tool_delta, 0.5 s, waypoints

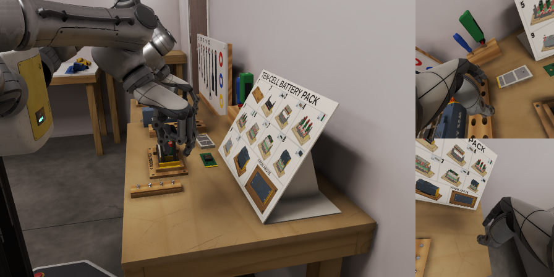R -72 277 654, 0 100 0, 95 0 -31, 14, tips 15 29 134, 16 72 135, 7 47 80, -11 44 71. L -101 348 1160, -1 100 1, -89 -1 -46, 72, tips 12 -8 134, 25 -97 135, 6 -95 135, -11 -43 71. Base. Camera 448, -1 36 93, 100 2 0

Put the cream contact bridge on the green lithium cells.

R500500500500500500499t500500500i500500499m500500499r500500500 L578457554501501523492t501498500i500503500m500503500r500500500 B500500500
